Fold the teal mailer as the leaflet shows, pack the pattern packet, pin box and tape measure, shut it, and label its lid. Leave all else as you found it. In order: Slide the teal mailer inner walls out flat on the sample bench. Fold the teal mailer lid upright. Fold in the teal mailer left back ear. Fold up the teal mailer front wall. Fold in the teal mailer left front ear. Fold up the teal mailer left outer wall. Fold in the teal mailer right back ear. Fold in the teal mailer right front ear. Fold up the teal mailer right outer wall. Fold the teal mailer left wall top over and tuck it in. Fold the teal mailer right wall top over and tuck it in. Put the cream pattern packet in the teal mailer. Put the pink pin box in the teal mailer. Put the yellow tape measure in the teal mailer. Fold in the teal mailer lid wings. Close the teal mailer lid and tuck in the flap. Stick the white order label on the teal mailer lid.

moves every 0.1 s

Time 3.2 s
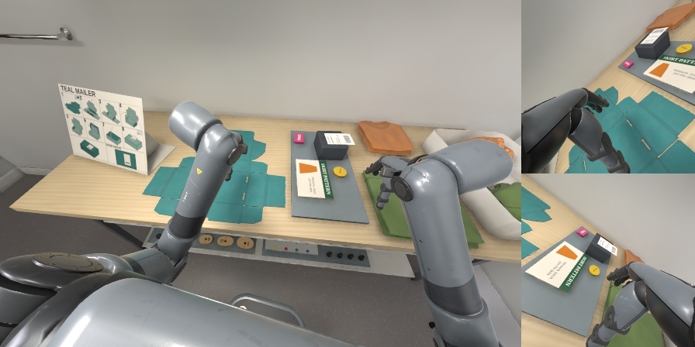C549 R582599322500600499524500597096t517487622i529606624m506607625r482607621e595612236 L481596342500600499476499403096t517513622i529394623m506393625r482393621e441618278

hold
R500497500 L500497500
R500490500e500491501 L500490500e500491501
R500482500e500482500 L500482500e500482500
R500477500e500477500 L500477499e500477500
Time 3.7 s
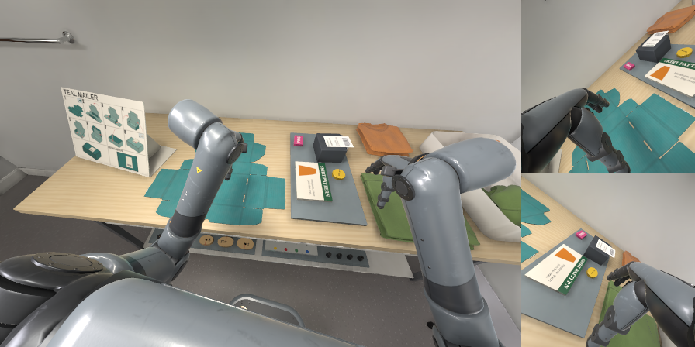C549 R582598322500600499524500597096t517487622i529606624m506607625r482607621e595612237 L481595342500600499476499403096t517513622i529394623m506393625r482393621e441618278

R499478499e500478500 L500478499e500478500
R500482499e500480497 L500482500e499480497
R500490500e500488497 L500490500e499488497
L500497500
hold
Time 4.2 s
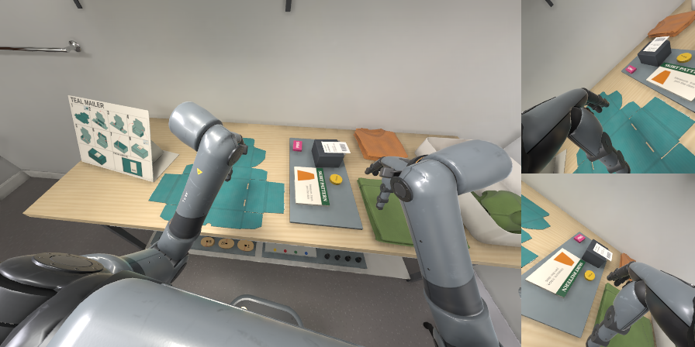C549 R582599322500600499524501597096t517487622i529606623m506607625r482607621e595612236 L481596342500600499476499403096t517513622i529394623m506393625r482393621e441618278

hold
hold
hold
B499500497
B498500489
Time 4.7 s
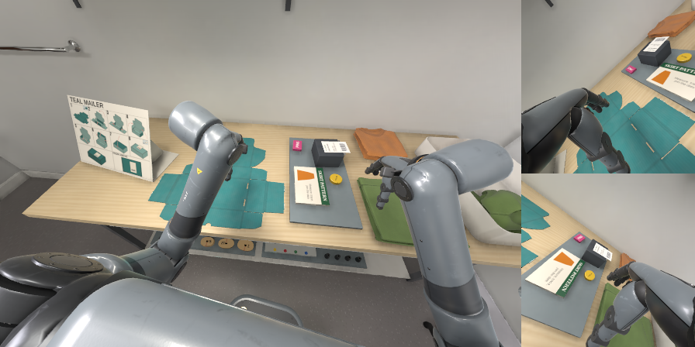C549 R582599322500600499524501597096t517487622i529606623m506607625r482607621e595612236 L481595342500600499476499403096t517513622i529394623m506393625r482393621e441618278

B497500477
R501500499 B496500466
L502500499 B494500456
B492500448
R501500498 B491500440
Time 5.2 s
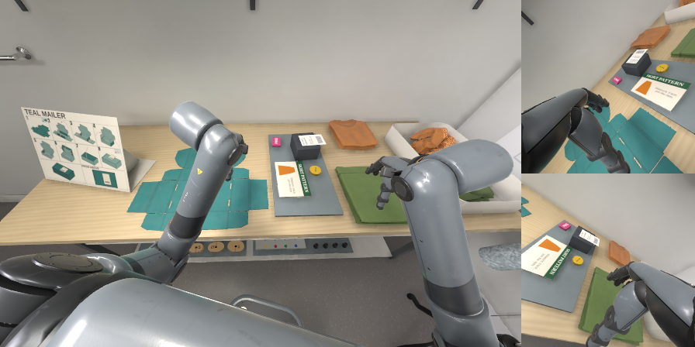C549 R582599322500600499524501597096t517487622i529606623m506607625r482607621e595612239 L481596342500600499476499403096t517513622i529394623m506393625r482393621e440618277

L500499499 B490501434
B489501428
B489501424
L501500500 B488501421
R500499500 B488501419
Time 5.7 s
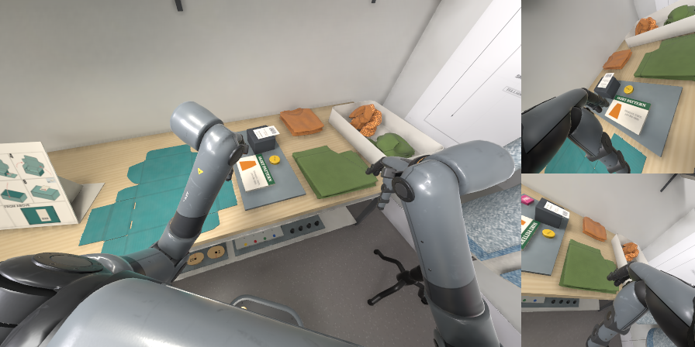C549 R583599321500600499524501597096t517487622i529606623m506607625r482607621e595612239 L482596342500600499476499403096t517513622i529394623m506393625r482393621e439618277

B488501418
B488501419
B488501422
B489501426
B490501432
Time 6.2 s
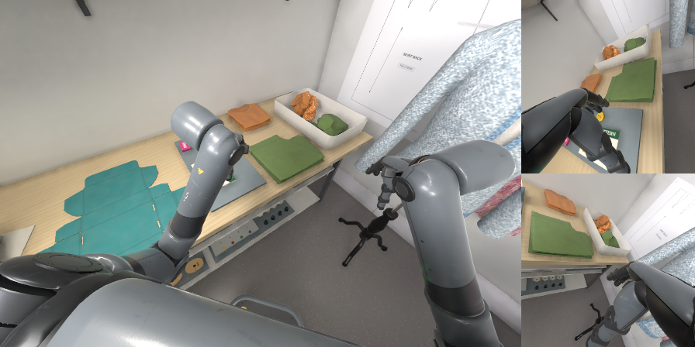C549 R583599322500600500524500597096t517487622i529606623m506607625r482607621e595612239 L482596343500600499476499403096t517513622i529394623m506393625r482393621e439618277

L499500500 B491501438
B492501446
B493500455
R499500500 L499500500 B494500464
R498500501 L498500500 B496500474
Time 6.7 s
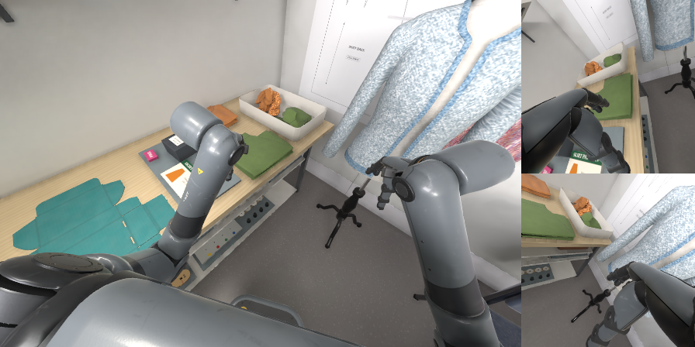C549 R583599322500600500524500597096t517487622i529606623m506607625r482607621e595612237 L481596342500600499477499403096t517513622i529394623m506393625r482393621e440618278

B498500484
L499500501 B498500495
L499500501 B492500506
B481500519
B468499533
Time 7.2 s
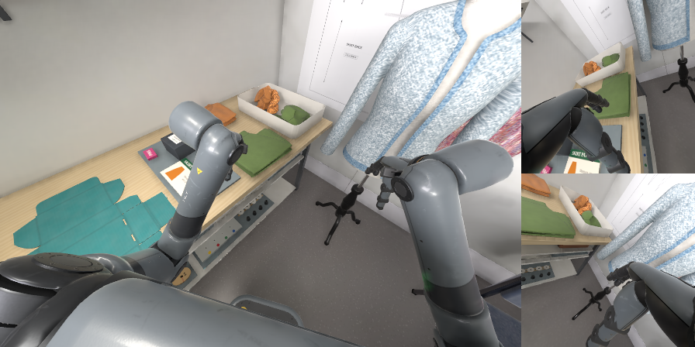C549 R582599321500600499524501597096t517487622i529606623m506607625r482607621e595612235 L481596342500600498477498403096t517513622i529394623m506393625r482393621e441618279

R497497496 L497497495 B456498545
B447497553
B440497557
R500500499 L500500499 B437497559
B436497560
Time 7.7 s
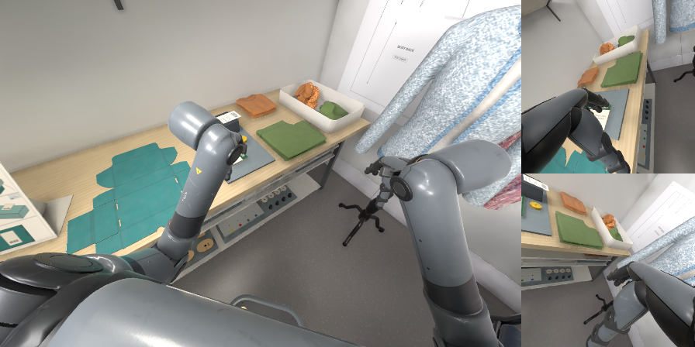C549 R582599322500600499524501597096t517487622i529606623m506607625r482607621e597612237 L481596342500600499476499403096t517513622i529394623m506393625r482393621e443618282

B438497559
B443497555
B451498547
B461498536
B473499524
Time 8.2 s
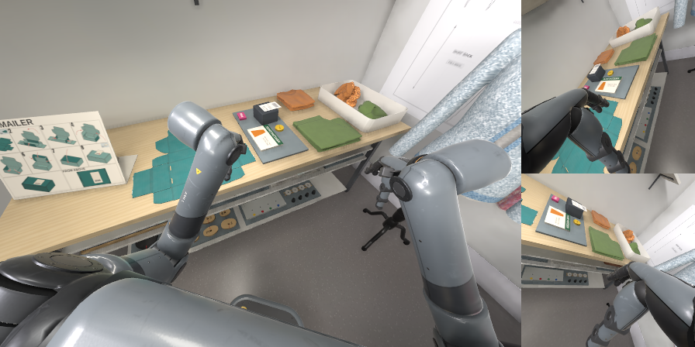C549 R582599322500600500524500597096t517487622i529606623m506607625r482607621e596612238 L481595343500600499476499403096t517513622i529394623m506393625r482393621e442618281

L503501502 B486499512
R502501502 L503501503 B497500505
B503500512
B506500527
R499500501 L498500500 B509500543
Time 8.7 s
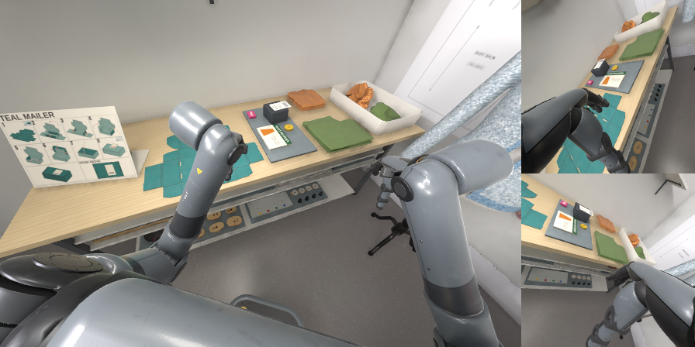C549 R582599322500600500524500597096t517487622i529606623m506607625r482607621e595612236 L481595342500600499477499403096t517513622i529394623m506393625r482393621e440618278

R497499501 B511500554
B513500563
L499501501 B515501570
B516501575
B516501577
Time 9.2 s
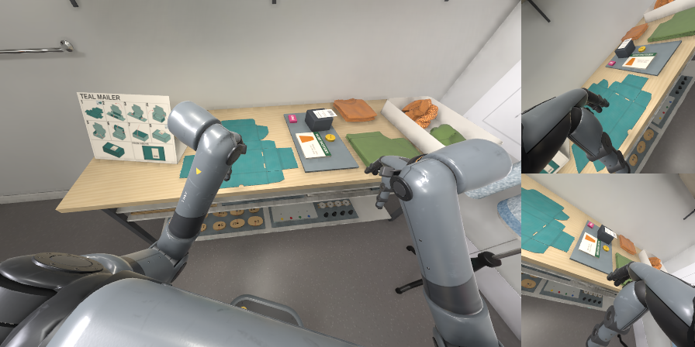C549 R582599322500600499524501597096t517487622i529606623m506607625r482607621e595612233 L480596342500600499476499403096t517513622i529394623m506393625r482393621e442618278

B516501577
B516501574
R499500500 B515501569
R500500500 B513500561
B511500551
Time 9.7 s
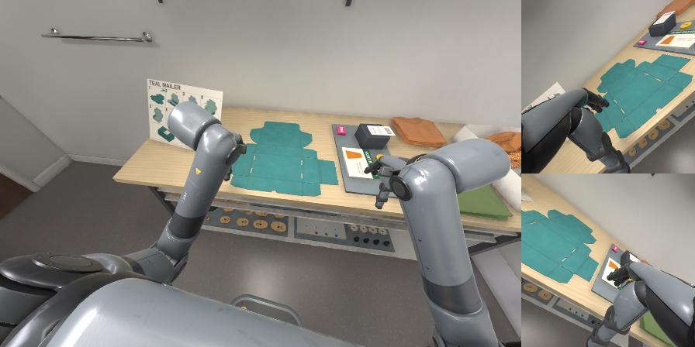C549 R582599322500600499524501597096t517487622i529606623m506607625r482607621e596612234 L480596342500600499476499403096t517513622i529394623m506393625r482393621e442618278

B508500539
L501499499 B506500526
R501500498 B503500511
R502500498 L502500499
L502500499
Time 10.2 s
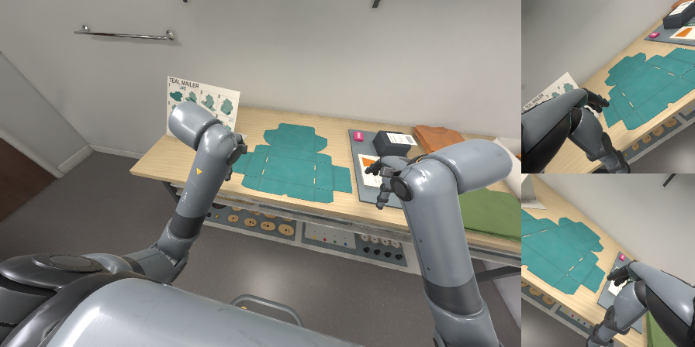C549 R582599322500600499524501597096t517487622i529606623m506607625r482607621e595612236 L481596342500600499476499403096t517513622i529394623m506393625r482393621e441618277

hold
hold
hold
hold
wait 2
Lt500502499i500497498m500499499
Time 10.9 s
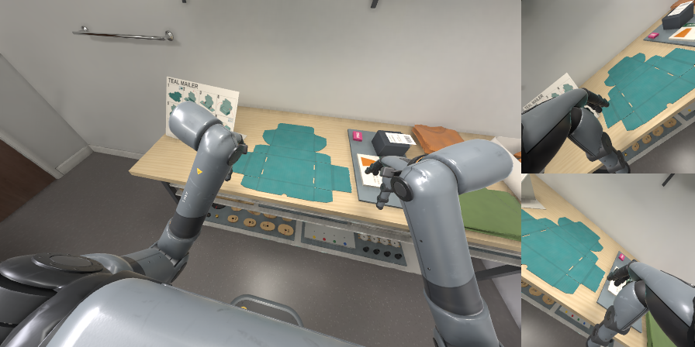C549 R582599322500600499524500597096t517487622i529606623m506607625r482607621e595612236 L481596342500600499476499403096t517513622i529394623m506393625r482393621e441618278

Lt500509496i501489495m500493497r500497498
Lt500516491i502481488m500485491r499492495
Lt500521486i503478484m500483488r498483489
Lt500516488i502487488m500484487r498483488
Li501493493m500489491
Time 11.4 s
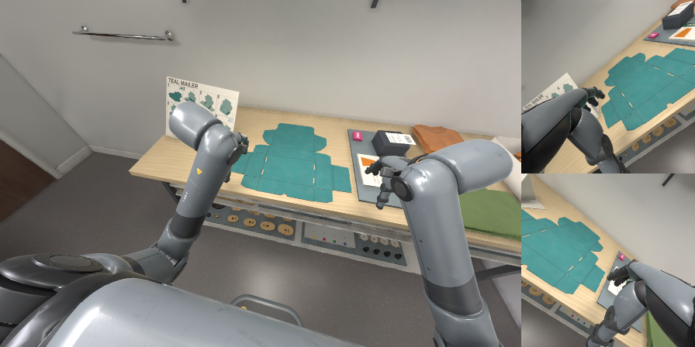C549 R582599322500600499524500597096t517487622i529606623m506607625r482607621e595612236 L481596342500600499476499403096t518524616i531373609m506375612r480378611e441618278

Lr499493494
Lr499495496
Lt500503497
hold
Rt500497499i500504498m500501499
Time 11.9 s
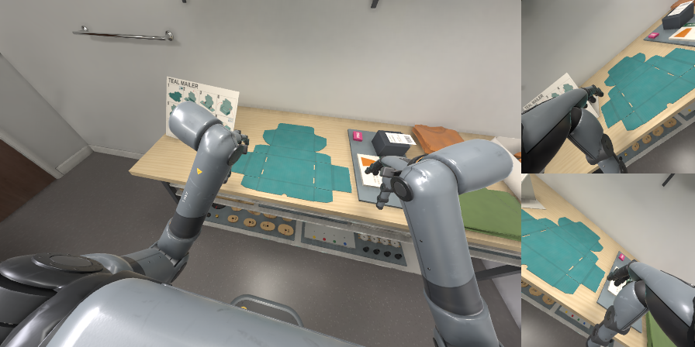C549 R582599322500600499524500597096t517487622i529606623m506607625r482607621e595612236 L481596342500600499476499403096t517536606i532370607m506369608r480370604e441618278

Rt500490495i501512494m500508496r500504498
Rt500482490i502522487m500516490r499512493
Rt500481487i502520486m500517488r498516490
Rt500486490i502515488m500516488r498516488
Rt500492493i501508491m500510492r499509492
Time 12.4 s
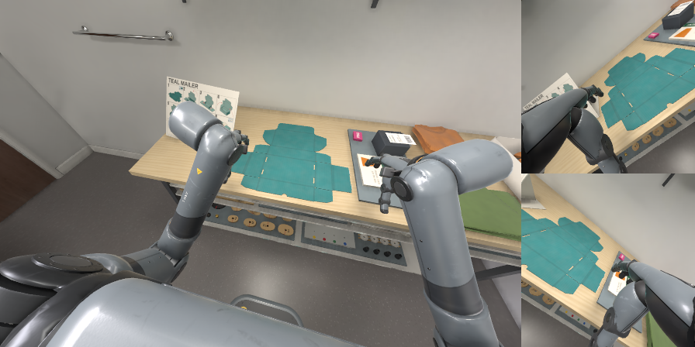C549 R582599322500600499524500597096t517466609i531626611m506626612r480623611e595612236 L481596342500600499476499403096t517537606i532370607m506369608r480369604e441618278

Ri500503495r499508493
Ri500501498
hold
L503501503
L510503510502501500500e493496507
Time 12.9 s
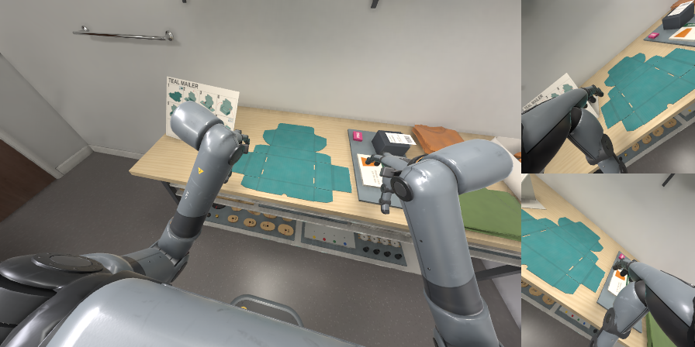C549 R582599322500600499524500597096t517463606i532630606m506631608r480630604e595612236 L482596343500600499476499403096t517537606i532370607m506369608r480369604e441618278

L519506520503502499500e483491513
L526512529503502498500e476486519
L529519537503502497500e471480523
L527527542502500496500e466475525
L518533544500497495500e464469524
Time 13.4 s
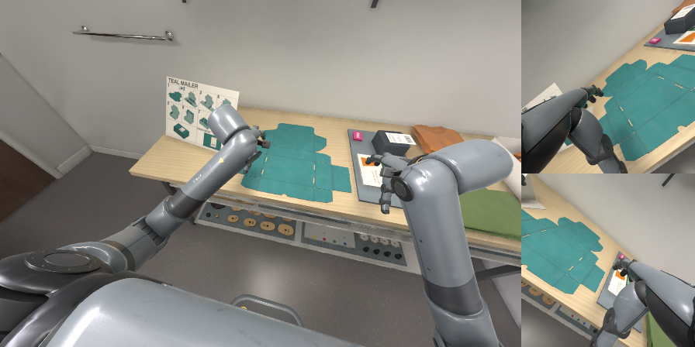C549 R582599322500600500524500597096t517463606i532630606m506631608r480630604e595612236 L495605362503600503475504403096t517537606i532370607m506369608r480369604e428609289

L504535546499494493500e464466521
L490533546498491492500e466466517
L480528542498490492500e471468513
L476520536499490493500e476472508
L479512526500492495500e483480505
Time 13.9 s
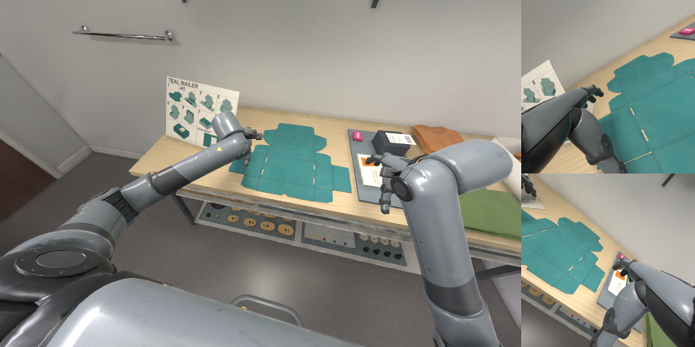C549 R582599322500600499524500597096t517463606i532630606m506631608r480630604e595612236 L488620383514599501491503400096t517537606i532370607m506369608r480369604e413592298

L487506515500495496500e490489502
hold
L499500501
hold
hold
R505513519498498498500t500504503i500496504m500496504r500496504 L501506506t500496503i499504504m500504504r500505504
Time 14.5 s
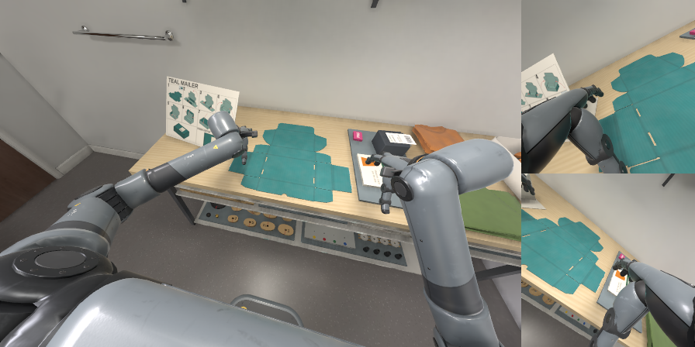C549 R582599322500600499524500597096t517463606i532630606m506631608r480630604e595612236 L486621386517599502494503400096t517537606i532370607m506369608r480369604e410589299

R510525539496497496500t500507507i499491508m500490508r501490508 L502513513t500493507i499510508m500510508r501510508
R513531548496497496500t500512510i499488510m500487510r501487510 L502517518500499501500t500488510i498513510m500512510r501512510
R513531548496496496500t500511507i498487509m500487509r501487509 L502517518t500489507i498513509m500513509r501512509
R513531547496496496500t500512506i499493505m500492505r501493505 L502515516501500500500t500488506i499506504m500510507
R513530546497496496500i499494504m500495503r501495503 L502515515i499505503m500506503r501506504
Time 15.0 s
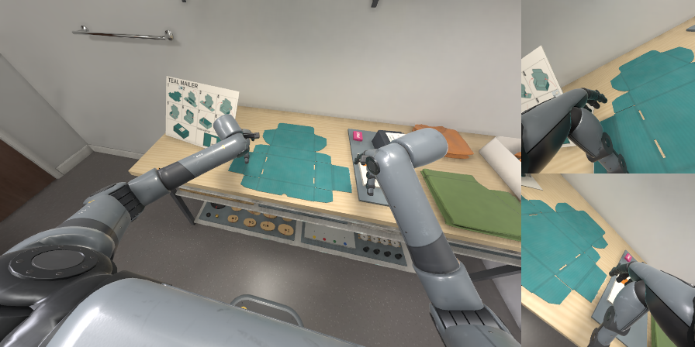C549 R589614344507599491517508598096t517477616i530615618m506615620r481615616e597607248 L487629394516599502495503400096t517523616i530386618m506385620r481385616e416591301

R512530546497496495500t500501501i500498501m500499500r500497502 L501515516t500498502i500502501m500501500
R512530547497496495500t500507503i499490503m500495501 L502516517t499494503i499509504m500504500
R513531548497496496500t500495497i500498501m500498501 L502517517t500506497i500502501m500501501r500501500
R513531547497496496500t500498499 L502516516t500503497
R512530547497496495500t500497498m500501501 L502514516501499500500t500496501i500498500m500498500
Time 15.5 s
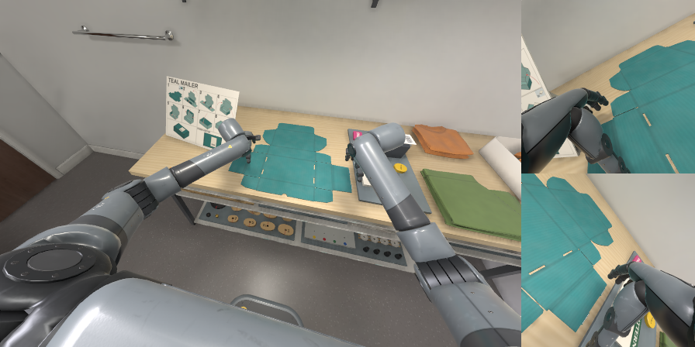C549 R595629366515598484512514598096t517481619i529609621m506611621r481612618e593599266 L488636402516599502494503400096t517520619i529391621m506388621r481388618e423592305

R511528544497497495500t500501500 L502514515t500497501i500499500m500500501
R508518530499498497500t500503501 L501510511
R504508514 L500505505
R501502503501499499500
R500499500
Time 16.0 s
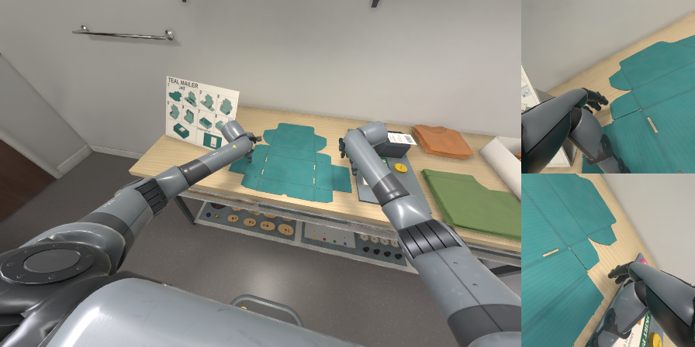C549 R599639382520596481509518598096t517482619i530611621m506612622r481612618e586590278 L489642407516599503495504400096t517518619i530389621m506388622r482388618e428592306

hold
Lm500500499
hold
hold
R500508498 L499508498
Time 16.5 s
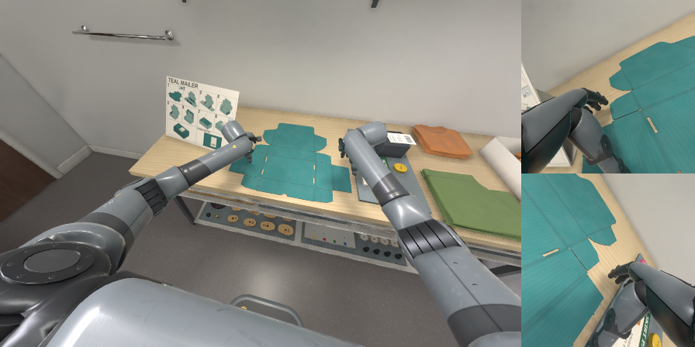C549 R599639382521596481508517598096t517482619i530611621m506612622r481612618e586590278 L489642407516599503495504400096t517518619i530389621m506388622r482388618e428592306

R499516496 L498517498
R498520496 L498522498500501500500
R498517497500501500500 L497519498
R499511497 L498512498
hold
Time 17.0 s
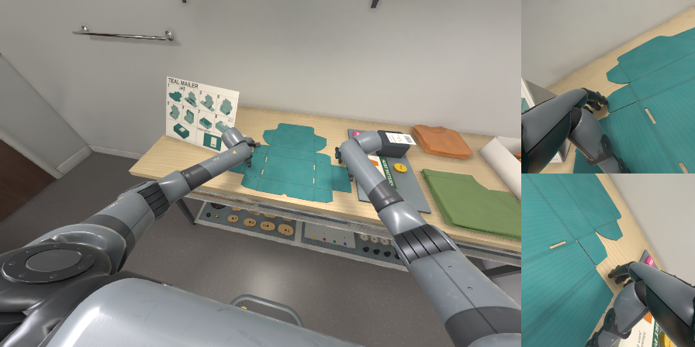C549 R599647380521596481509518598096t517482619i530611621m506612622r481612618e585593277 L488648407516599503494504400096t517518619i530389621m506388622r482388618e429594306

hold
hold
hold
R500502497 L498503498495497499500
R499504493500499500500 L498499497490495497500e502491507
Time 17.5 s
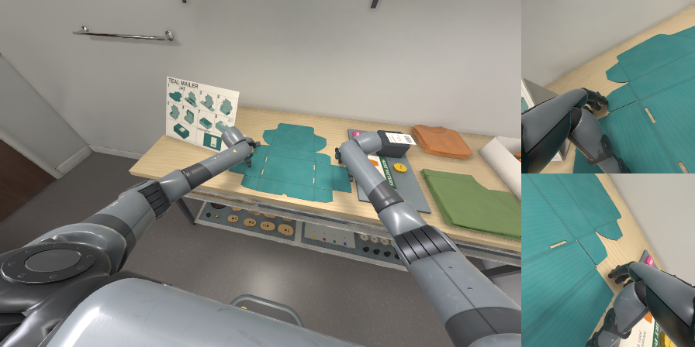C549 R598647380521596481509517598096t517482619i530612620m506612622r481612618e585594276 L488648407517599499496500400096t517518619i530389621m506387621r481388618e430593306

R498504489 L497497494492496497500m500501501
R498503485500498500500i500498501 L496499488495497498500
R499503480500495500500i500496501 L497499482496495496500m500503502
R500503475500491501500i500495502 L497498478496492493500r500502501
R500504469500489501500 L497497475495490490500m500504501
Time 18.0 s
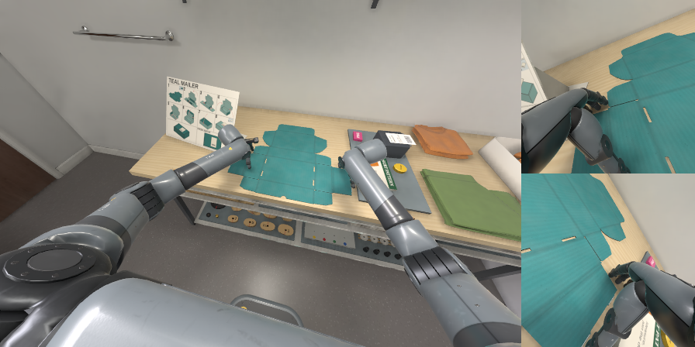C549 R598648371522597486501515599096t517482619i530613620m506612622r481612618e591601266 L487647400525597492505491401096t517518619i530389621m506387622r481386617e424594303

R499504464500488501500i500496502 L496496472494488489500
R498504460500488500500i499495502 L496495471492487488500m500500499r500504502
R498504458500488500500i499494502e519508457 L495495473491487488500
R498504459500488500500 L495495476490487488500r501505502
R498504462499487499500 L495495479488487488500m500499500
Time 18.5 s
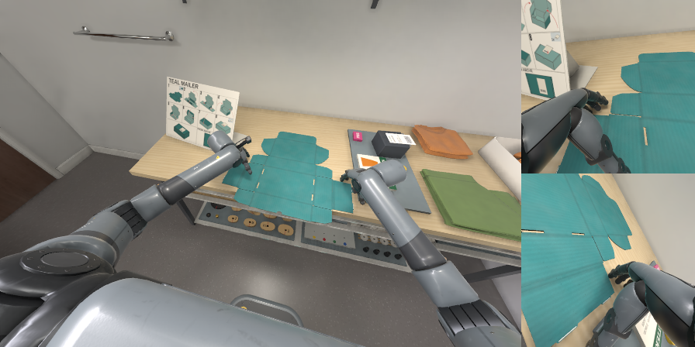C549 R597648352524597494480511597096t517482619i530611620m506612622r481612618e600606244 L485643386546588490524477406096t517518619i530389621m506389622r481386618e415599293

R499504468499487499500 L495496482488488488500r501506502
R500504475499488499500 L494496484488488488500
R502504484499488498500 L494497485487487488500
R502502493499488498500t500502501i500499500m500497501r500497502 L494497488487488488500
R496495501501485499500t500507504i500501500m500491503r501492503 L495498492488489488500
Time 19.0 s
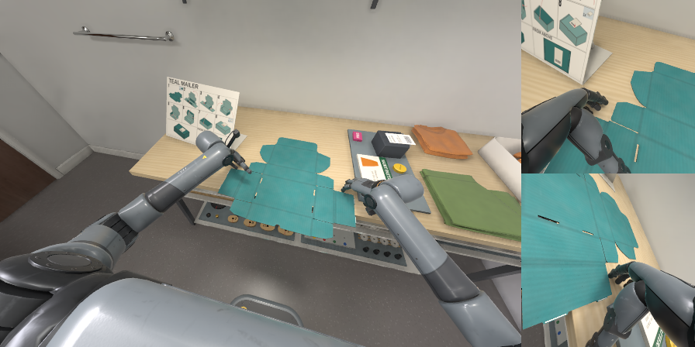C549 R597648342527596502461509592096t517482619i530611620m506612622r481612618e606605232 L483639379564575487535456417096t517518619i530389621m506388622r482390619e412602287

R488488507503483501500t500510504m500488502r501488502 L495499497490489489500
R480484509505482501500t500510503i500502499m500489501r501488501 L496500500490490490500r500500501
R475486506505483501500t500509501m500494500r500495500 L496500502491491490500r500498500
R467491501504484502500t500498500i500496502m500499501r500501500 L497500502491491491500r500497499
R460495496503485502500t500510502i499489504m500497501r500502500 L497500504490490491500t500498502i500503502m500503502r500502501
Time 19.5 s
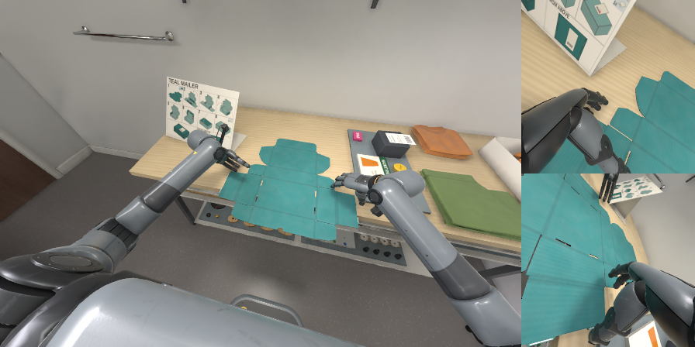C549 R586642344522596517433502574094t517494623i530612620m506599624r483599621e609602233 L481636379580559490539436434096t517518619i530389621m506388622r482392620e412604284

R454499492503485501500t500502500i500496502m500498500r500498500 L499496511490489489500t500495503i499505503m500508503r500503501
R450502489502486501500i499495503 L501492519489488488500t500494503i499506503m500505503
R448502488502487501500t500498499i499494502r500497500 L502489523490488488500t500493502i499506502m500505501r500504500e511496517
R448503488502486501500t500485495i499491502 L503489523490488488500t500495502i500505502m500504500
R448503488502486501500t500487496i499493501 L503492523490488489500t500489503i500506502m500505500r500502500
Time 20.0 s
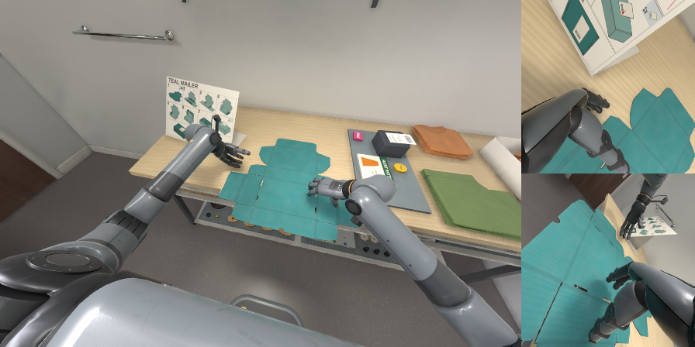C549 R559642339515595527416498554087t517494624i528599625m506597625r483597621e605605233 L482631388592540499536418456096t517511622i529397624m506396625r482397621e418603290

R449502488502487501500t500494499 L503494522490488489500t500498501i500501500m500501500
R448502488502487502500t500507503i500499500 L503499520491488489500m500501500
R448503488502486502500t500511503e485509509 L504501519491488489500
R448503488502486501500t500508502i500495501m500497500 L505503519491488489500
R452502489502487501500t500525503i499485501m500492500 L504503520491487490500
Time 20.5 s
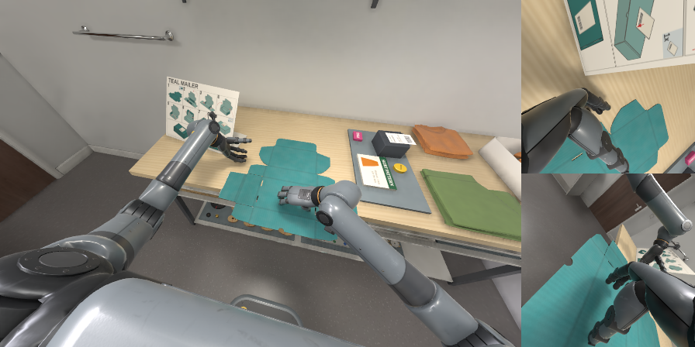C549 R530644333506594533405495531084t517495624i528596625m506596624r483597621e598610238 L485630400597521514524405478092t517508623i528402626m506398625r482398621e426602297

R471501493502492501500t500502500i500500499m500499500 L505504519490488490500
R490500498t500497499i501506499m500503500 L506503519490488489500
Rm500505500 L505504518491488489500
R501500500 L505503516492489490500
L503502511495493494500
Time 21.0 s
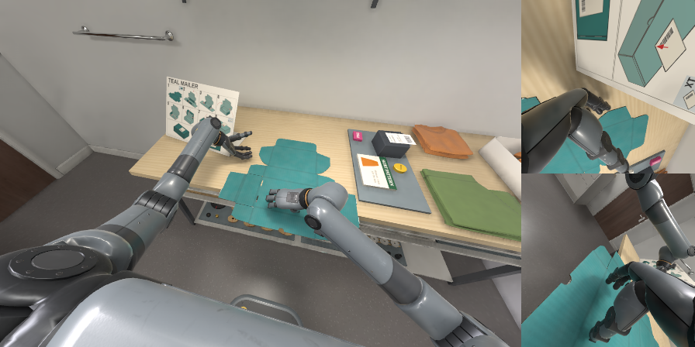C549 R522644331502594535403494524082t517498624i528596625m506596625r483597621e596611240 L487631409595507531508400498092t517508623i528402626m506398625r482398621e434599302

L501501504498497498500
hold
hold
R501508499
R501517499500501500500
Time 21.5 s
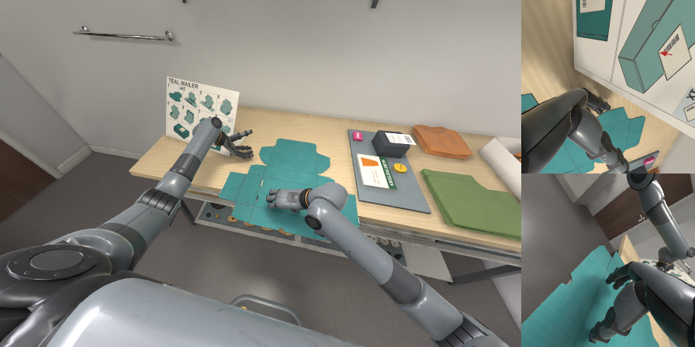C549 R523645331502594535403494524083t517497624i528597625m506596625r483597621e596611240 L488632411594505535505400501092t517508623i528402626m506398625r482398621e435599303

R501520499
R501518499500501500500 L501499500
R501513499 L508500501
L517500502
L528501503500501500500
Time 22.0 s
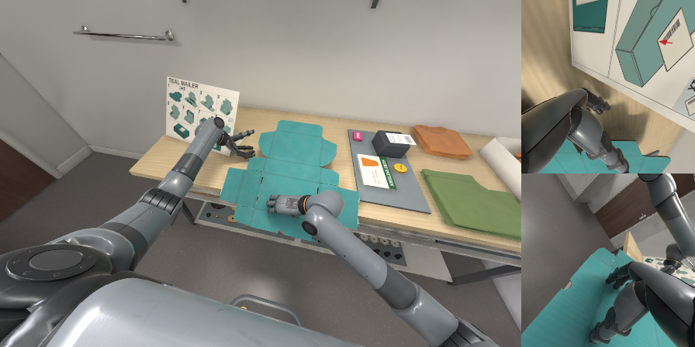C549 R523653331503594535403494525083t516497624i528597625m506596625r483597621e595612238 L491632412594505535505400501092t517508623i528402626m506398625r482398621e437599304

R501499500t501502500i500498500m500497500r500497500 L535501504
R501494501501500500500t501504500i500496500m500495500r500495500 L538501504
R503487502503500500500t501504500i500496500m500495500r500495500 L536501504500501500500
R508481507506500500500t500505500i500496500m500495500r500495500 L522500502
R514480513509500499500t500505500i500496500m500497500 L508499501
